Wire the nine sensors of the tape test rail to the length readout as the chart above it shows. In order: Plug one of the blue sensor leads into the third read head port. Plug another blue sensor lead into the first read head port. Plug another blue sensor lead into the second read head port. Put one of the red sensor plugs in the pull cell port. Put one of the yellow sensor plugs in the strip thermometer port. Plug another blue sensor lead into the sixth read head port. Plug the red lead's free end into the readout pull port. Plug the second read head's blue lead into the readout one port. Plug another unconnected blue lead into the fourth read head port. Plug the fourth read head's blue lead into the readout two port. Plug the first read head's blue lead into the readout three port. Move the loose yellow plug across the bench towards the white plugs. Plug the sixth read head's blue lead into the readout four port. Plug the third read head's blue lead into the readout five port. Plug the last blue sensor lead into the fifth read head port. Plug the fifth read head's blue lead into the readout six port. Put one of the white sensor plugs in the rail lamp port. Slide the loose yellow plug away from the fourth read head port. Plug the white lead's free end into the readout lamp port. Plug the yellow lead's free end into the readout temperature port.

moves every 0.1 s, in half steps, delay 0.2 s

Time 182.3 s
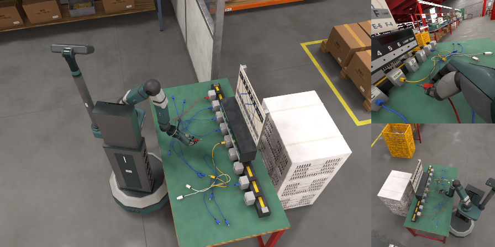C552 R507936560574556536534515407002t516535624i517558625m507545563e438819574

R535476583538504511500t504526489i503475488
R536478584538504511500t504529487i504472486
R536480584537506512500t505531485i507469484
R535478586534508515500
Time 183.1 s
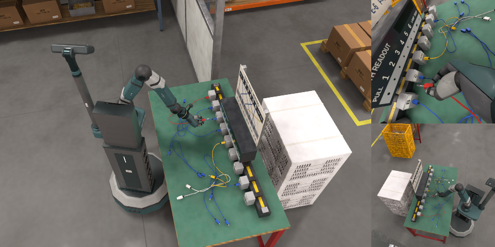C552 R520926593570546555519562424000t516537624i516559625m507545563e430812590

R556506532
R539508515
R525506506t505527488i506471486
R514504503t504520492i504478491m500500499
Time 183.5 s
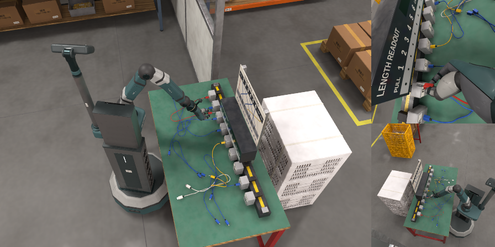C552 R533926603569545557512570429000t516537624i516559625m507545563e436816593

R507502502t503513496i503485495
hold
hold
Rt502514495i501484494m500500501
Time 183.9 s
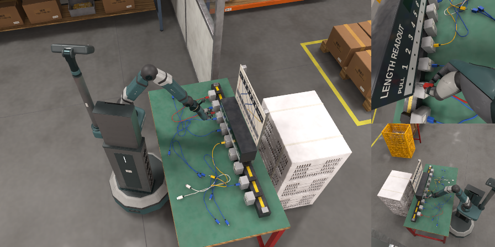C552 R535927603569545557513570430001t517536624i517559626m507545562e438817593

hold
hold
hold
R504500502499498487500
